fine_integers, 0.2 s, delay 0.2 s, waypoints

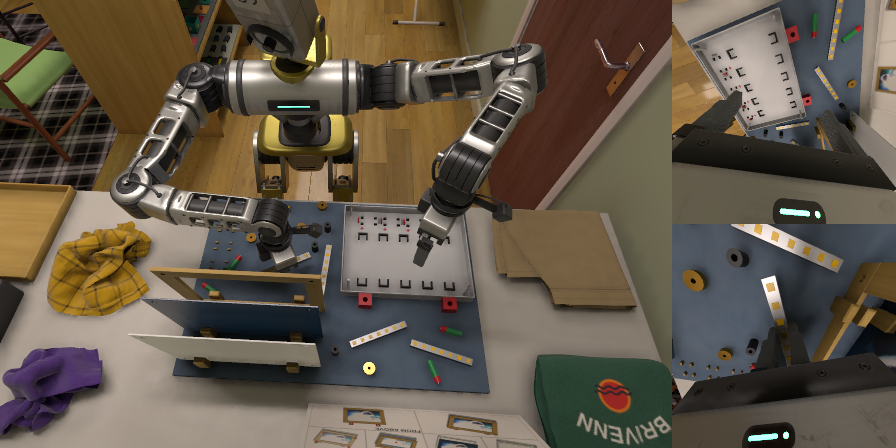R 404 -30 874, 0 0 -100, 91 41 0, 14. L 438 284 1065, 0 0 -100, 83 -55 0, 110. Base. Camera 807 95 1726, -52 0 -86, 0 100 0
40360,-3046,87372,17021,26346,11,1443,43751,28355,106520,27684,14828,-84,11000,0,0,0

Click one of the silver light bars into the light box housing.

35374,4885,87542,9990,29798,-13,11,45135,36978,101975,24490,19688,3,11000,-45,2,-4
